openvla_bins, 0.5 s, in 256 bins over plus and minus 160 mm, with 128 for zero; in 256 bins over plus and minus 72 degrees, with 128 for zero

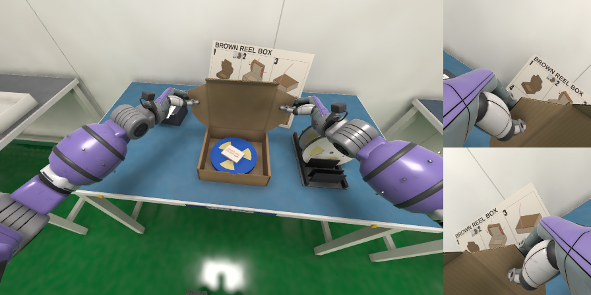R 204 -135 557, -78 -17 60, 54 -67 51, 0, tips 15 38 124, 21 51 125, 4 54 125, -13 57 122. L -88 -158 576, 88 -3 48, 34 75 -57, 0, tips 15 -40 124, 21 -52 126, 4 -55 126, -12 -58 122. Base. Camera 555, 0 -63 -78

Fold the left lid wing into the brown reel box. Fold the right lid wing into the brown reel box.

117 147 116 131 149 148 0 128 128 128 128 128 128 128 127 128 129 127 127 134 148 116 131 106 107 0 128 129 128 128 128 128 128 128 128 128 130 127 128 128 128
